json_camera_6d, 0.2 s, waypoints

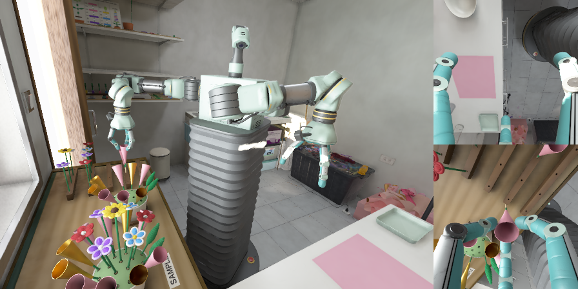R -419 8 904, -13 92 36, 84 -9 53, 31, tips 0 -23 146, 21 12 146, -20 11 146. L 287 73 618, -8 93 36, -85 -25 46, 142, tips 0 82 147, 71 -41 147, -71 -41 147. Base. Camera 591, 8 -93 -36
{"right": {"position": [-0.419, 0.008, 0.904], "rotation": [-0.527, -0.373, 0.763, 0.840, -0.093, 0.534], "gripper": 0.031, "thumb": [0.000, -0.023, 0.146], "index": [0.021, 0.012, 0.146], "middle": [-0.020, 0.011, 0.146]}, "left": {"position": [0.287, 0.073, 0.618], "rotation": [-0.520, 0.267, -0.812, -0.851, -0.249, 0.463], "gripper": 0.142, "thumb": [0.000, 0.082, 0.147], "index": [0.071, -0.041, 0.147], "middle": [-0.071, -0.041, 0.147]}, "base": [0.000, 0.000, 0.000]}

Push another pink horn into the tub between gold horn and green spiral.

{"right": {"position": [-0.371, -0.052, 0.817], "rotation": [-0.475, -0.515, 0.713, 0.820, 0.034, 0.571], "gripper": 0.017, "thumb": [0.000, -0.021, 0.146], "index": [0.019, 0.010, 0.145], "middle": [-0.017, 0.010, 0.145]}, "left": {"position": [0.288, 0.074, 0.618], "rotation": [-0.520, 0.266, -0.812, -0.850, -0.251, 0.462], "gripper": 0.142, "thumb": [0.000, 0.082, 0.147], "index": [0.071, -0.041, 0.147], "middle": [-0.071, -0.041, 0.147]}, "base": [0.000, 0.000, 0.000]}
